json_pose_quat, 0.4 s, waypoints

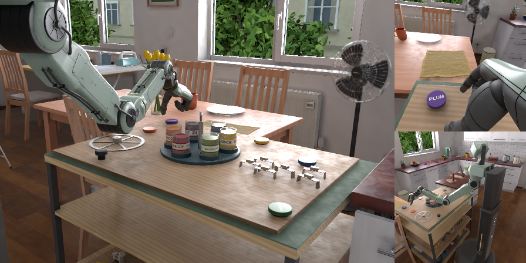R 820 347 94, 13 47 -87, 97 -23 2, 47, tips 19 11 149, 20 102 150, 8 53 90, -13 48 80. Base. Camera -305 -811 457, 71 65 -27, 67 -74 1
{"arm": {"position": [0.820, 0.347, 0.094], "rotation": [0.149, -0.757, -0.603, -0.202], "gripper": 0.047, "thumb": [0.019, 0.011, 0.149], "index": [0.020, 0.102, 0.150], "middle": [0.008, 0.053, 0.090], "ring": [-0.013, 0.048, 0.080]}, "base": [0.000, 0.000, 0.000]}

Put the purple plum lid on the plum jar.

{"arm": {"position": [0.868, 0.404, 0.062], "rotation": [0.174, -0.774, -0.557, -0.245], "thumb": [0.020, 0.010, 0.148], "index": [0.020, 0.101, 0.150], "middle": [0.008, 0.052, 0.089]}}
